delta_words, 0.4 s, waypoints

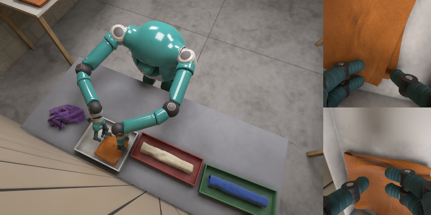R -351 1048 265, -3 87 -50, 38 47 80, 20, tips 0 -19 145, 12 18 147, -12 18 147. L -211 1085 240, -2 100 -9, 27 10 96, 32, tips 0 25 145, 12 -24 147, -12 -24 147. Base. Camera 1116, 2 91 42, 100 -2 0

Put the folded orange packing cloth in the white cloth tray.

R right 0t500500500i500500500m500500500 L down 7 close 1t500500500i500500500m500500500 B500500500
